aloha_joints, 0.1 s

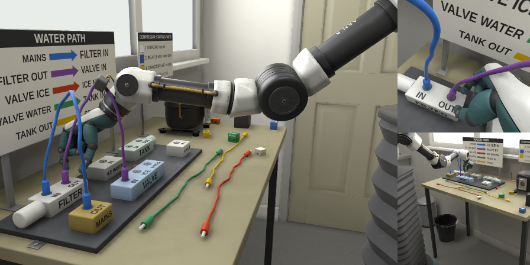R joints 42 19 55 21 -55 24, 667 -390 76, 20 33 -92, 88 -48 2, 13, tips 15 28 124, 15 67 126, 7 44 69, -10 40 62, -21 40 56. Torso joints 419. Base. Camera 547 388 353, -19 -95 -26, -98 20 0
[0.726, 0.330, 0.964, 0.371, -0.955, 0.415, 0.13, 0.015, 0.028, 0.124, 0.015, 0.067, 0.126, 0.007, 0.044, 0.069, -0.010, 0.040, 0.062, -0.021, 0.040, 0.056, 0.419, 0.000, 0.000, 0.000]

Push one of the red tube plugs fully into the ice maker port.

[0.630, 0.362, 1.176, 0.262, -1.111, 0.409, 0.13, 0.015, 0.028, 0.125, 0.015, 0.066, 0.126, 0.007, 0.044, 0.074, -0.010, 0.040, 0.064, -0.020, 0.039, 0.059, 0.419, 0.000, 0.000, 0.000]
